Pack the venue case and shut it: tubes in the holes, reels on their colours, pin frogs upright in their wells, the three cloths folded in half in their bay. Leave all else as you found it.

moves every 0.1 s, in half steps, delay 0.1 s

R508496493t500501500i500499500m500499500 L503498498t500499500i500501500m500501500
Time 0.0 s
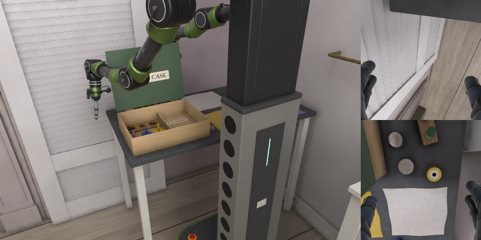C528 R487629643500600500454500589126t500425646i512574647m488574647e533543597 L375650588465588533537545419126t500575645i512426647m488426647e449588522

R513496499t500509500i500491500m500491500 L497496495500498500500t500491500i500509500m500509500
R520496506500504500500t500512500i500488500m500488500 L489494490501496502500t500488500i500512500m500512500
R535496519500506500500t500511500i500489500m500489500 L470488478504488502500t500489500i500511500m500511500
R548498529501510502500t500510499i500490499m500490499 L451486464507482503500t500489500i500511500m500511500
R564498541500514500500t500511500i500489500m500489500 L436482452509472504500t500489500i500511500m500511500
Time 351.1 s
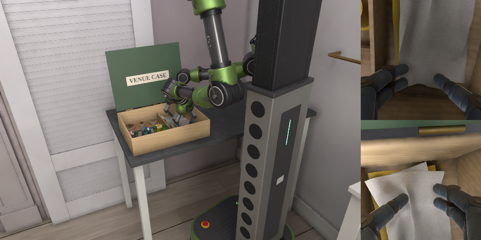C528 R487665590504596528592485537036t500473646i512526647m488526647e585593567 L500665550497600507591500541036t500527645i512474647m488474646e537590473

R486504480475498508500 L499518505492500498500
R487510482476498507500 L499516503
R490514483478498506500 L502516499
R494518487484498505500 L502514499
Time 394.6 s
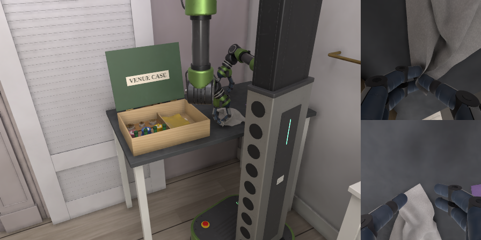C528 R561653637500600500596500529040t500471645i512528646m488528646e607595561 L548670569500600500596500473000t500505641i512493644m488494644e517595491

L499500494
L500500496500500500500
hold
hold
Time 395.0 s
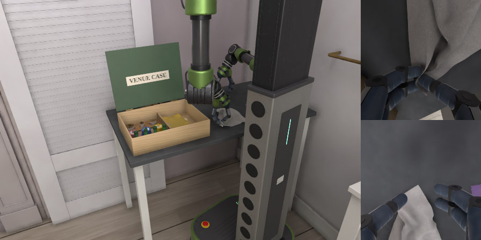C528 R561653637500600499596500529040t500471645i512528646m488528646e607595561 L548670569499600500597501474000t500505641i512493644m488494644e516595490

hold
R500500496501498502500 L502496499t500484491i500514493m500513493
R499500491501496502500 L502494499t500499499i500500499m500500499
R499500487500494500500 L502492499t500517504i500485502m500484502
R496500481500490500500 L501490497t500524505i500479503m500479503
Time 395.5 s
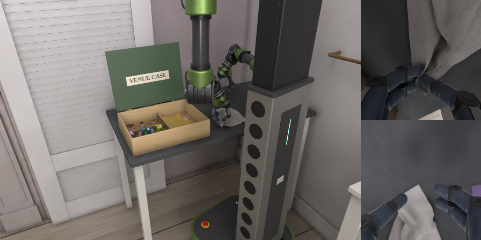C528 R561653636500600500595500530040t500471645i512528646m488528646e608595560 L548669569500600500597500474000t500506641i512492644m488492644e516595490

R494502475500488500500 L502486499500498500500t500523504i500480502m500480502
R492504472500484500500 L504482500500496500500t500512501i500489501m500489501
R494506471500484500500 L512470504500492500500t500504500m500496500
R494506471500484500500 L520460506500488500500i500499500
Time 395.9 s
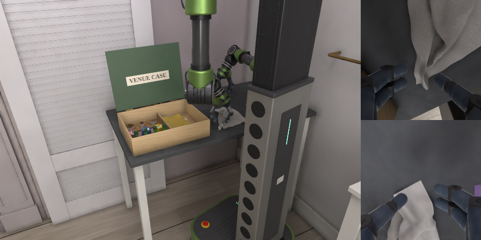C528 R560653632500600500593500537040t500471645i512528646m488528646e608595559 L548667569500600500597500475039t500529645i512472646m488472647e516595490

R496510470500484500500 L532456514501482497500
R497512472501484502500 L541458517501476497500
R497514472501484502500 L549472524501470497500
R497514472500484500500 L553486529500466500500
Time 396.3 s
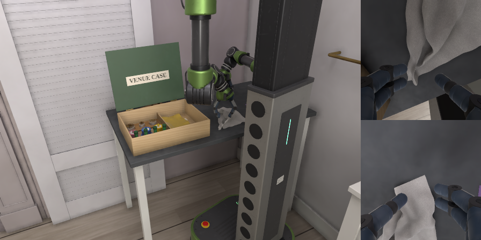C528 R559655628500600500589500546040t500471645i512528646m488528646e609595557 L554660571500600500599500486040t500529645i512472646m488472647e516595490

R497518472500484500500 L555496532500464500500
R498520473500484500500 L554498535500464500500
R499522475500484500500 L553498534500464500500
R499522479500486500500 L551498535502464499500
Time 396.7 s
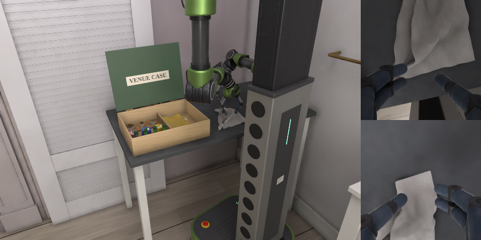C528 R558659623500600500584500554040t500471645i512528646m488528646e610595555 L563659577500600500600500507040t500529645i512472646m488472647e517595494

R500522484500490500500 L550498533502464499500
R500520488500492500500 L549498531502464499500
R501514490 L549502527502466499500
R500508493 L544506523502468499500
